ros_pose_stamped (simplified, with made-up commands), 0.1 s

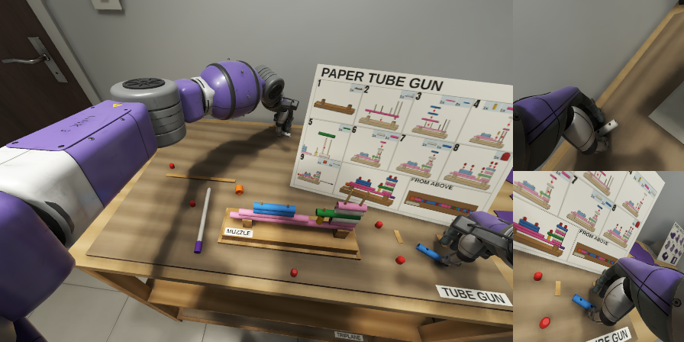R 487 -215 51, 0 0 -100, 97 -24 0, 27, tips 15 26 124, 24 68 126, 7 67 125, -10 40 66. L 736 235 27, 0 0 -100, -100 4 0, 27, tips 15 -26 124, 24 -68 125, 6 -68 125, -10 -40 66. Base. Head 28 46. Camera 175 38 432, 61 33 -72, 47 -88 0
right_pose: {position: {x: 0.4866, y: -0.2148, z: 0.0512}, orientation: {x: 0.786, y: 0.618, z: 0.001, w: 0.000}}
right_gripper: {position: 0.0267}
right_thumb: {thumb_x: 0.0152, thumb_y: 0.0260, thumb_z: 0.1243}
right_index: {index_x: 0.0239, index_y: 0.0678, index_z: 0.1255}
right_middle: {middle_x: 0.0066, middle_y: 0.0674, middle_z: 0.1252}
right_ring: {ring_x: -0.0099, ring_y: 0.0400, ring_z: 0.0659}
left_pose: {position: {x: 0.7364, y: 0.2349, z: 0.0270}, orientation: {x: 0.692, y: -0.722, z: -0.001, w: 0.000}}
left_gripper: {position: 0.0268}
left_thumb: {thumb_x: 0.0149, thumb_y: -0.0259, thumb_z: 0.1241}
left_index: {index_x: 0.0238, index_y: -0.0675, index_z: 0.1252}
left_middle: {middle_x: 0.0064, middle_y: -0.0679, middle_z: 0.1253}
left_ring: {ring_x: -0.0104, ring_y: -0.0404, ring_z: 0.0656}
base: {forward: 0.0000, left: 0.0000, turn_left: 0.000}
head: {pan: 0.490, tilt: 0.803}

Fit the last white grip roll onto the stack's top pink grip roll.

right_thumb: {thumb_x: 0.0144, thumb_y: 0.0252, thumb_z: 0.1243}
right_index: {index_x: 0.0239, index_y: 0.0679, index_z: 0.1255}
right_middle: {middle_x: 0.0066, middle_y: 0.0675, middle_z: 0.1251}
right_ring: {ring_x: -0.0099, ring_y: 0.0401, ring_z: 0.0654}
left_pose: {position: {x: 0.7363, y: 0.2355, z: 0.0245}, orientation: {x: 0.692, y: -0.722, z: -0.002, w: 0.000}}
left_gripper: {position: 0.0271}
left_thumb: {thumb_x: 0.0150, thumb_y: -0.0261, thumb_z: 0.1240}
left_index: {index_x: 0.0237, index_y: -0.0667, index_z: 0.1251}
left_ring: {ring_x: -0.0097, ring_y: -0.0409, ring_z: 0.0649}
head: {pan: 0.487, tilt: 0.803}
